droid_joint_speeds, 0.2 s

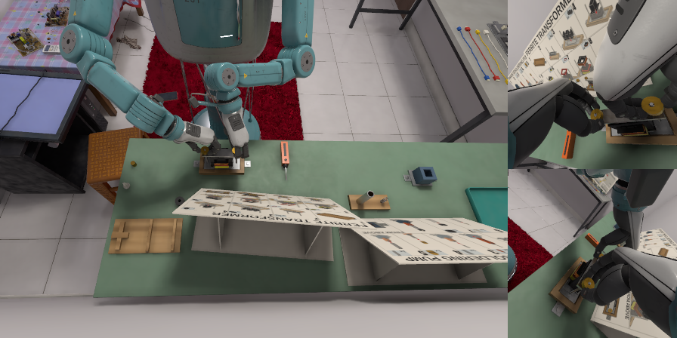R joints 60 17 -61 74 80 -69 -48, 496 -17 901, 0 0 -100, -1 100 0, 18, tips 15 31 124, 23 64 125, 6 63 124. L joints 42 9 -53 98 -2 -105 75, 496 80 901, 0 0 -100, -88 -47 0, 17, tips 15 -30 124, 23 -63 124, 6 -62 125. Torso joints 350. Base. Camera 868 86 1558, -42 6 -90, 3 100 6

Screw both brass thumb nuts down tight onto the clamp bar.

[-0.18, 0.22, -0.02, 0.59, -0.65, 0.38, 1.32, 0.98, 0.003, 0.025, -0.012, -0.001, -0.015, -0.005, 0.001, -0.012, -0.010, -0.02, 0.36, -0.04, 0.29, 0.40, 0.54, -0.66, 0.99, 0.000, 0.000, 0.000, -0.002, 0.012, -0.002, 0.000, 0.012, -0.002, 0.000, 0.000, 0.000, 0.00]
